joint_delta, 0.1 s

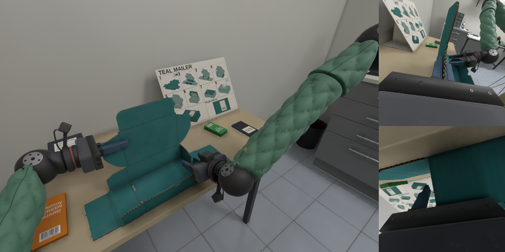R joints 115 17 -125 117 28 -74 121, 803 56 51, 92 5 -39, -5 100 0, 60. L joints 60 49 -45 85 143 -65 114, 875 255 162, 5 -100 -9, -100 -5 3, 3. Torso joints 462. Base. Camera 385 313 504, 73 -43 -54, -52 -85 -2

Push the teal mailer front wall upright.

R503505510473567550455500 L499499498499501496501497 B500500500
